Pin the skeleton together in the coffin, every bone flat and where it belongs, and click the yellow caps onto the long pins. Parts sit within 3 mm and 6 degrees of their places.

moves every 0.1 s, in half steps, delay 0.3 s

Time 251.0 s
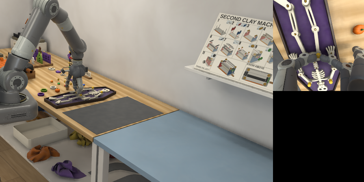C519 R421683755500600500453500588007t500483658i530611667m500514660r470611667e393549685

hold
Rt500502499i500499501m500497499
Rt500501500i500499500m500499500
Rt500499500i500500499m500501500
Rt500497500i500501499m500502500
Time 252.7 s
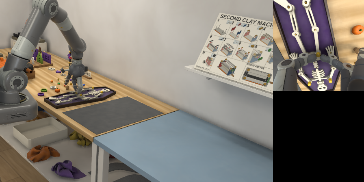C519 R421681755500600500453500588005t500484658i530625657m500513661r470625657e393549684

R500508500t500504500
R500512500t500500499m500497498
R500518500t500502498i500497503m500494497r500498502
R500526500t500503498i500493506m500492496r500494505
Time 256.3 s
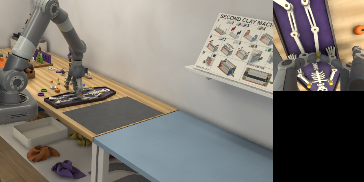C519 R421683755500600500453500588007t500483658i530611668m500513661r470609669e394550685

R500498500t500503498i500501499m500495497r500502499
R500500500t500499500i500504498m500500499r500499500
Rt500498500m500502500r500499500
Rt500497500m500503500
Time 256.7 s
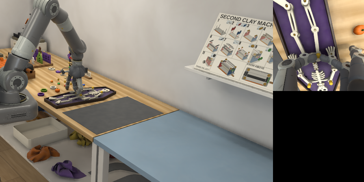C519 R421683755500600500453500588007t500483659i530604672m500514661r470605672e394550685

Rt500495500i500502499m500505500r500501500
Rt500497500i500507495r500510494
Ri500510492r500515490
Ri500509493r500514489
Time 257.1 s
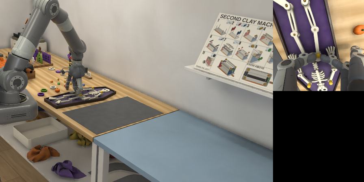C519 R421683755500600500453500588011t500481659i530609670m500516661r470604672e394550685

Rr500511491
Ri500505496r500508493
R501496498i500505496r500505496
R501484498t500501499i500505496r500504496
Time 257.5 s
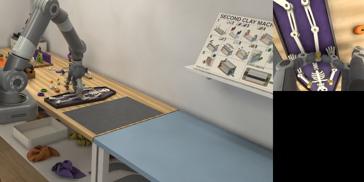C519 R421683755500600500453500588016t500479658i530616664m500519661r470618663e394550685

R496468498t500497499i500505496m500504499
R488444492t500488501i500505496m500512500r500502498
R476426481t500484501m500516501
R449428463
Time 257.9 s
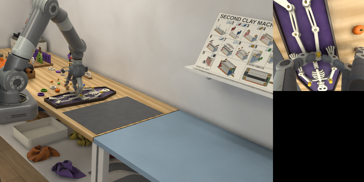C519 R421681754500600500453500588016t500479658i530621661m500519660r470623659e393549684

R426442447t500492501
R416454440i500502498
R412460438
R412462438
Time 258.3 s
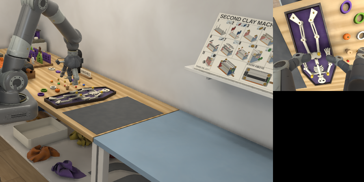C519 R413666749500600501453500588045t500465659i530623659m500534661r470625657e382543675

R414462439
R424466446i500503497
R437474455
R455482469
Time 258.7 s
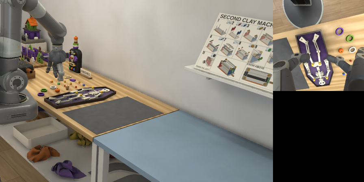C519 R391656734501600501453500588049t500462660i530623659m500535661r470625657e356537654

R474488480
R488494492
hold
hold
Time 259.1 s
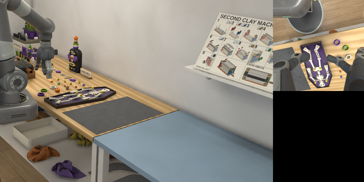C519 R381651726501600501453500588049t500463660i530622659m500535661r470625657e345539644

hold
hold
hold
hold
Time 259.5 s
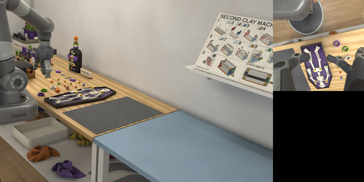C519 R380651726500600500453500588049t500463660i530622659m500535661r470625657e345539644

hold
hold
hold
hold
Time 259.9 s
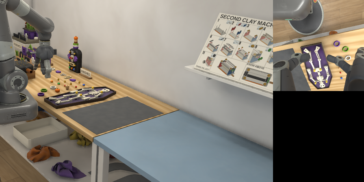C519 R380651726500600500453500588049t500463660i530622659m500535661r470625657e345539644

hold
hold
hold
hold
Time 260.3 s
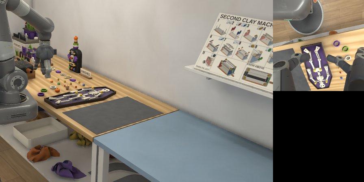C519 R380651726500600500453500588049t500463660i530622659m500535661r470625657e345539644

done
